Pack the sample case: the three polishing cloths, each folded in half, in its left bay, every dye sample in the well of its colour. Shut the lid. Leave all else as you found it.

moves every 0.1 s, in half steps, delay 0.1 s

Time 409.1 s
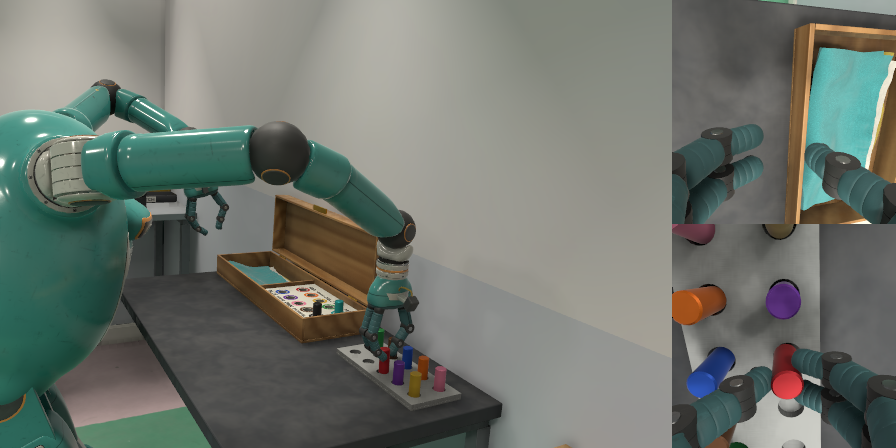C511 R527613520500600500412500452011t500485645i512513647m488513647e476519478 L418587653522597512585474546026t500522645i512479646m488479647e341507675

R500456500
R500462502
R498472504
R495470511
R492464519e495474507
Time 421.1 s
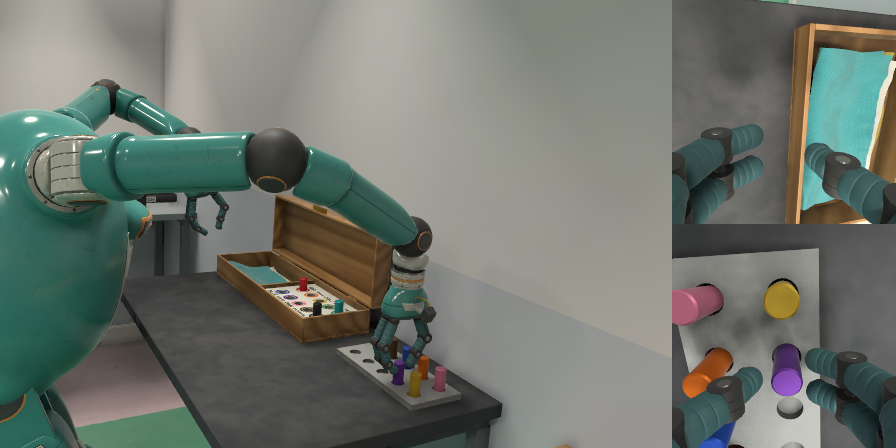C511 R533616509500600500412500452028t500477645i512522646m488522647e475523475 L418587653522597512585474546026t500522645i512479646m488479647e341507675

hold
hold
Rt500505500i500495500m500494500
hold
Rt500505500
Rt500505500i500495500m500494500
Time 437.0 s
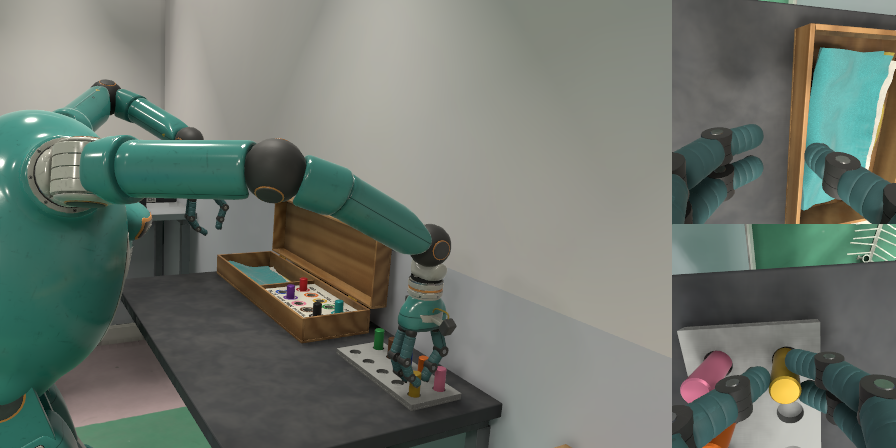C511 R539616498500600500412500452011t500484645i512509646m488515646e475527473 L418587653522597512585474546026t500522645i512479646m488479647e340507675

Rt500505498i500497499m500495499
Rt500506498i500497499m500494498
Rm500493498
Rt500506498i500497499
Rt500506498
Rt500507498i500497499
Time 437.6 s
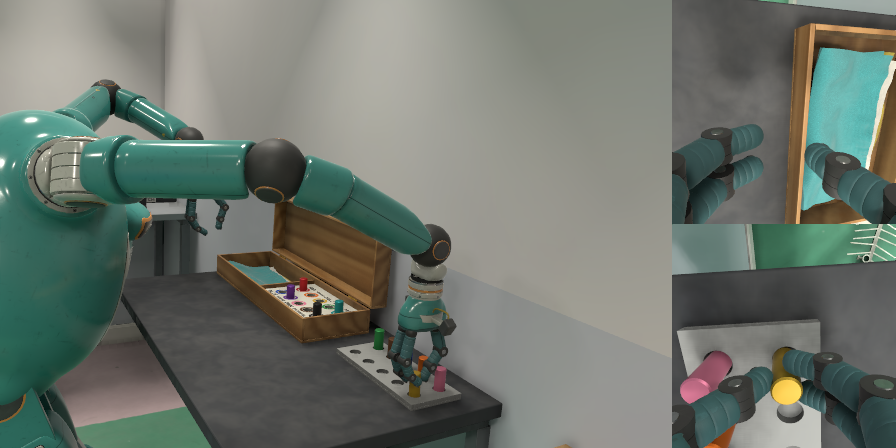C511 R539616498500600500412500452010t500485645i512507645m488515646e475527473 L418587653523597512585474546026t500522645i512479646m488479647e340507675

Rm500492497
Ri500497499
R500496500t500507497i500496499m500491497
R500490500t500508497
R500484500
R500478500m500490497
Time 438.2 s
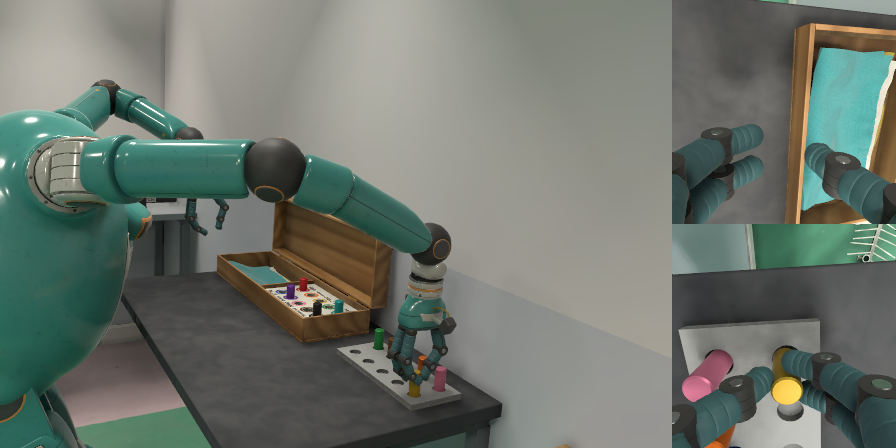C511 R539615498500600500412500452009t500485645i512506645m488515646e475526472 L418587653522597512585474546026t500522645i512479646m488479647e340507675

R500468500t500509497
R500456500
R498458502
R498468504
R495472507m500489496
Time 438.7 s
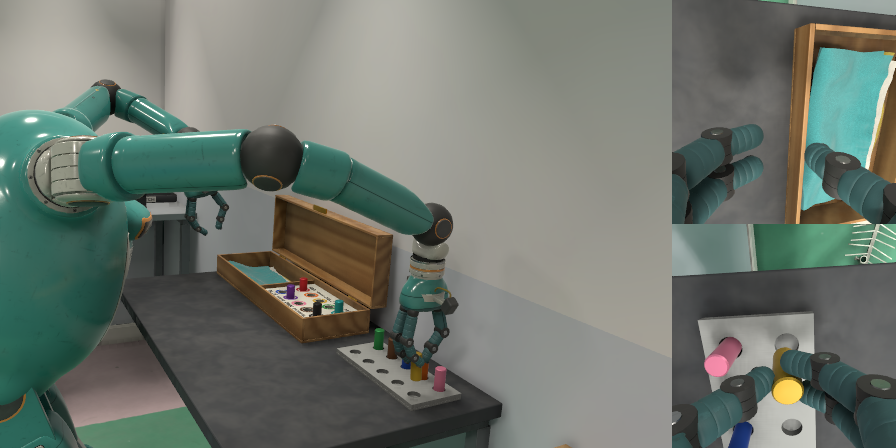C511 R539605498500600500412500452008t500486645i512506645m488515647e474521470 L418587653523597512585474546026t500522645i512479646m488479647e340507675

R494466515e496474503
R489462527t500509496m500488495
R481460542
R476468551
R475482559
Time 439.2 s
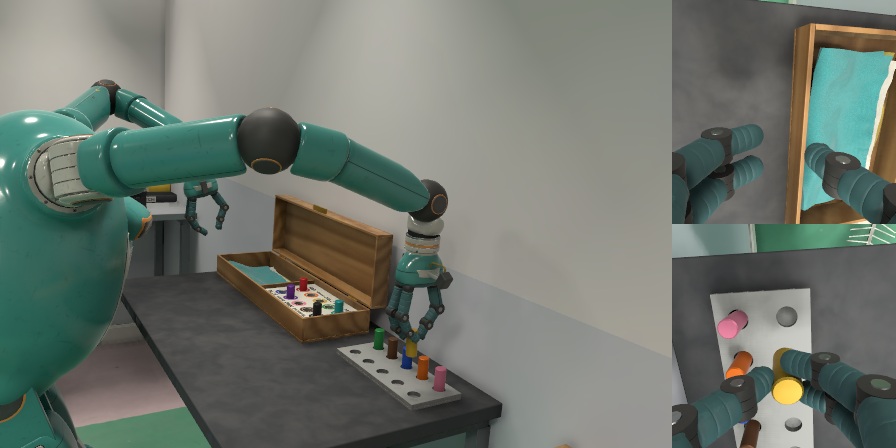C511 R535596506500600500412500452008t500486645i512506645m488515647e473514472 L418587653522597512585474546026t500522645i512479646m488479647e340507675

R475496561
R472500563
R472500563
R472500563
R470500565500500502500
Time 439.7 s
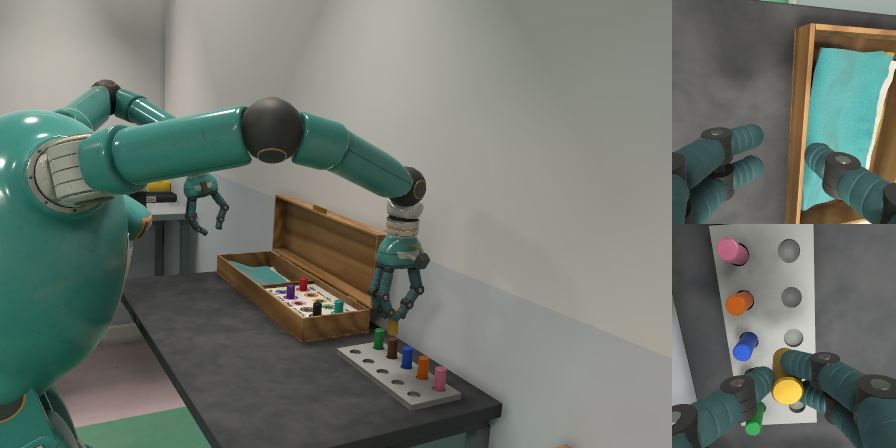C511 R528595522501600500412501452008t500486645i512506645m488515647e474512478 L418587653522597512585474546026t500522645i512479646m488479647e340507675

R470500567
R470500567e503490539
R470500567
R470498567
R470502567
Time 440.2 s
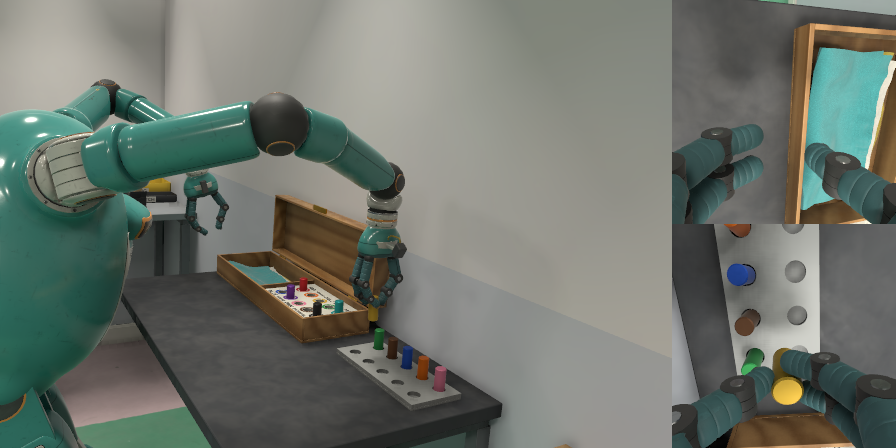C511 R520595540500600500412500452008t500486645i512506645m488515647e475510488 L418587653523597512585474546026t500522645i512479646m488479647e341507675

R472500567
R470500567
R470498567
R470500567
R472500565
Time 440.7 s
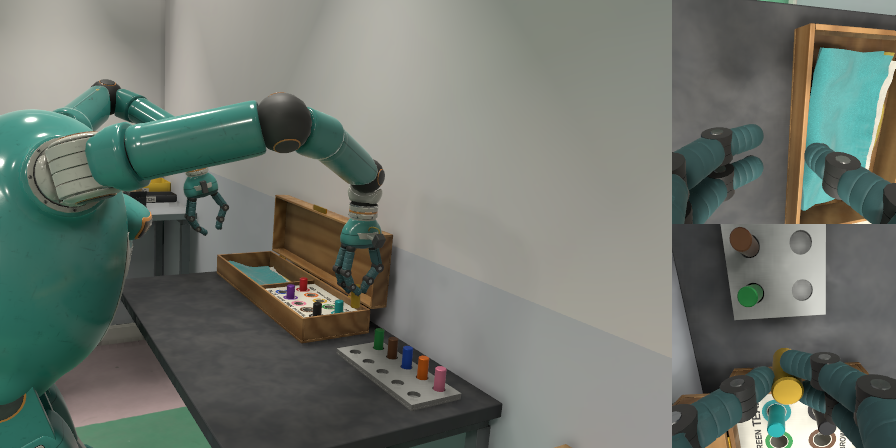C511 R512595559500600500412500452008t500486645i512506645m488515647e475510500 L418587653522597512585474546026t500522645i512479646m488479647e341507675

R472500565e494496554
R470500565e492496553
R470500563
R473500561
R475500559i500498500m500488495
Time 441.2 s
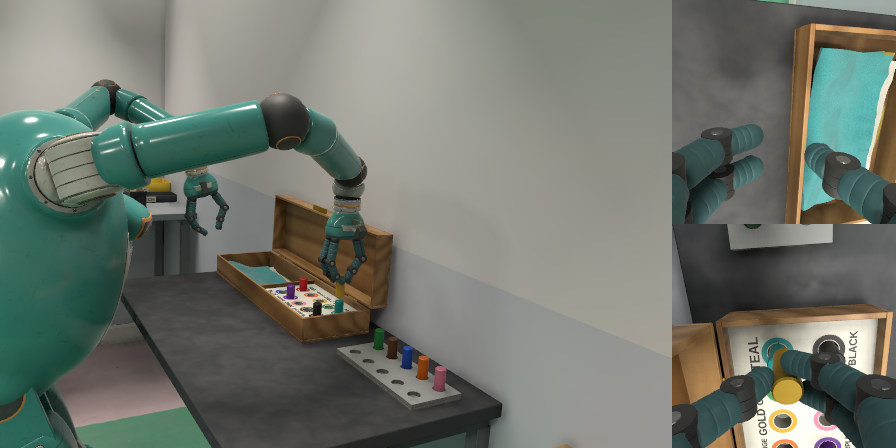C511 R505595576500600500412500452008t500486645i512506645m488515647e473511515 L418587653522597512585474546026t500522645i512479646m488479647e340507675

R473502559
R473502557
R475508555
R475520555
R480530546
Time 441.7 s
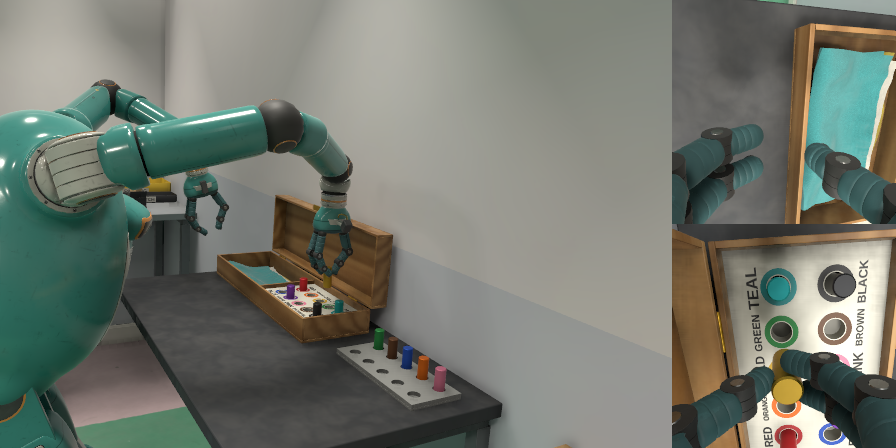C511 R498596592500600500412500452008t500486645i512506646m488515647e470515528 L418587653522597512585474546026t500522645i512479646m488479647e340507675

R486536531
R494536517
R497530508
R500518502
hold
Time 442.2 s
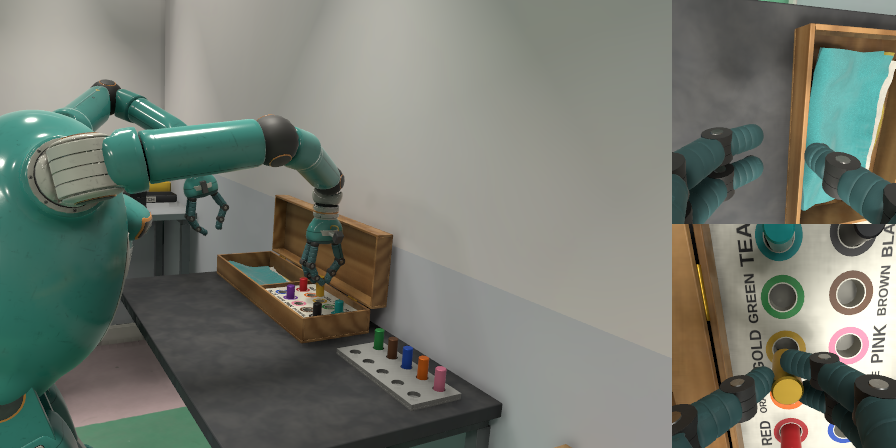C511 R495605598500600500412500452008t500486645i512506646m488515647e469521533 L418587653522597512585474546026t500522645i512479646m488479647e340507675

hold
hold
R500502496
R501506492
R503510492
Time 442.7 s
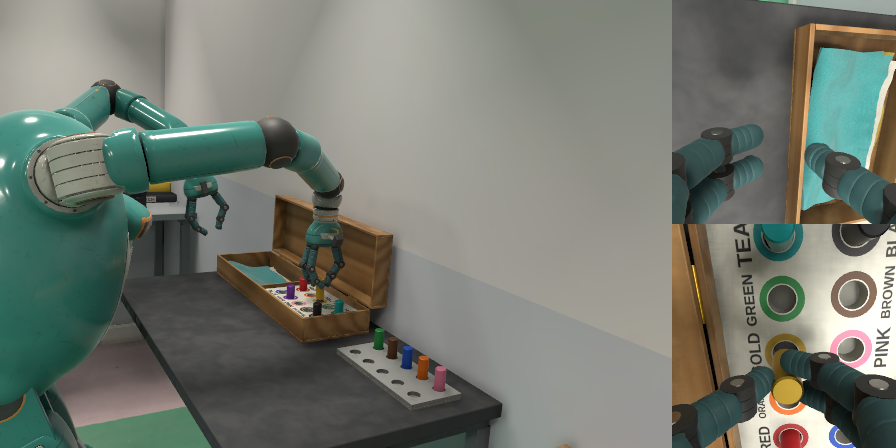C511 R495606597500600500412501452008t500486645i512506646m488515647e469521532 L418587653523597512585474546026t500522645i512479646m488479647e340507675

R502512496
R500514500
R500514502
R500514500
R500512500
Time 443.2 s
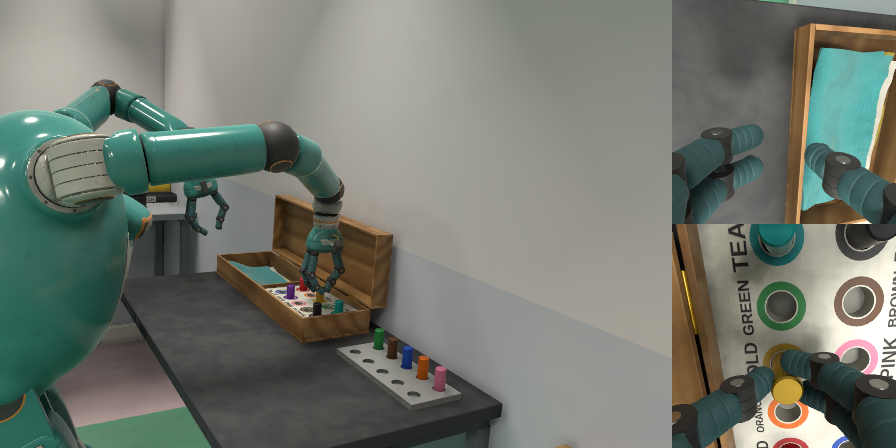C511 R495610597500600500412501452008t500486645i512506646m488515647e469523532 L418587653522597512585474546026t500522645i512479646m488479647e340507675

R500510500
R500508500
hold
hold
Rt500507497i500499499m500490496
R500502500t500502499i500499500m500497499
